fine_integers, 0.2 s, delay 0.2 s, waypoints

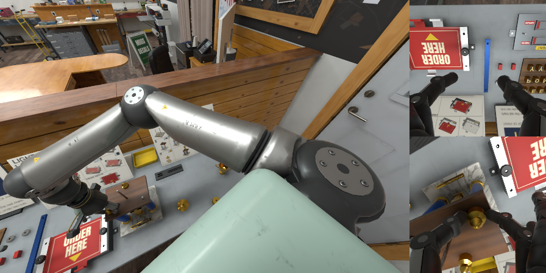R 456 160 195, -1 0 -100, 56 83 0, 25, tips 0 -24 145, 23 79 145, 0 19 147, -23 79 144. L 513 500 262, 0 0 -100, 33 94 0, 55, tips 0 37 144, 23 -102 129, 0 -36 147, -23 -103 129. Base. Camera 116 -45 787, 51 -42 -75, -63 -77 0
45622,15960,19517,-9234,-29964,-32,2492,0,-2364,14523,2303,7927,14487,0,1898,14679,-2303,7900,14433,51274,50034,26170,-5302,-30923,52,5540,0,3727,14450,2303,-10212,12928,0,-3583,14669,-2303,-10300,12863,0,0,0

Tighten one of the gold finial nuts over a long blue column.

45605,15873,19519,5150,-30982,-74,3138,0,-2692,14526,2303,8126,14387,0,2198,14679,-2303,8000,14333,51323,49917,26217,-5302,-30918,36,5572,0,3771,14455,2303,-10140,12977,0,-3631,14672,-2303,-10241,12895,28,-35,1
